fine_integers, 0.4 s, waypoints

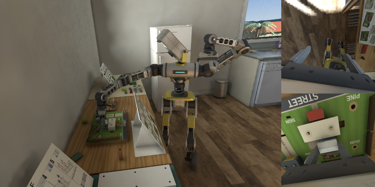R 505 -541 859, 0 0 -100, 95 33 0, 57. L 289 182 1208, 0 0 -100, 0 -100 0, 110. Base. Camera 1501 11 1540, -89 -23 -39, -23 97 -5
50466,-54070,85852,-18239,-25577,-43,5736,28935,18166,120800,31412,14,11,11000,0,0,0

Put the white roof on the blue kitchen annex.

50499,-54101,85658,-18275,-25624,21,4746,28925,18174,120805,31410,15,6,11000,2,2,0
